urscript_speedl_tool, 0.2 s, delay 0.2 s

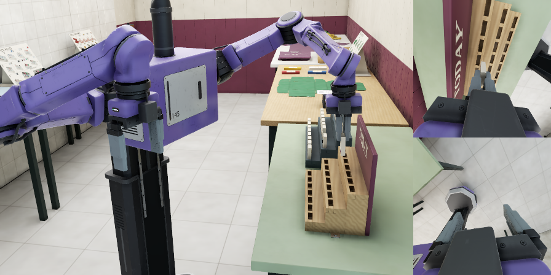R -149 318 786, 0 100 0, -58 0 -81, 94. L 379 430 1150, 4 100 -3, -98 5 21, 11. Base. Camera 648, -1 34 94, 100 4 0

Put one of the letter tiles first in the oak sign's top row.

speedl(in_tool([0.000, 0.000, 0.000, 0.00, 0.00, 0.00]), a=5) # right
rq_move(0) # right
speedl(in_tool([0.208, -0.015, 0.036, 0.09, 0.05, 0.00]), a=5) # left
rq_move(254) # left
set_base([0.000, 0.000, 0.00])
